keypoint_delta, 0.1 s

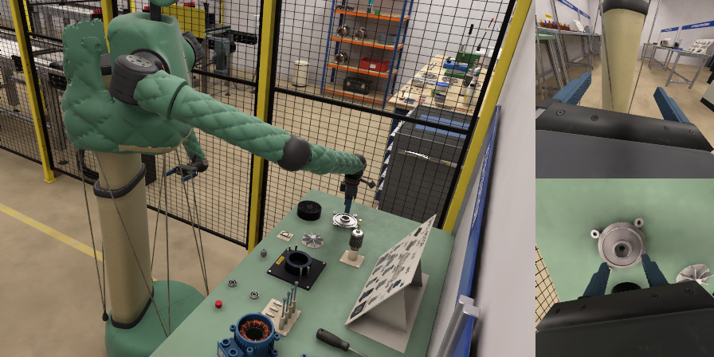R 418 949 1554, -1 100 0, -15 -1 -99, 57. L -403 1040 1886, -52 -4 -86, -85 11 51, 110. Base. Camera 1036, 3 47 88, 100 -7 0

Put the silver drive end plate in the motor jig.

R502511502502500499502500499 L500500500 B500500500
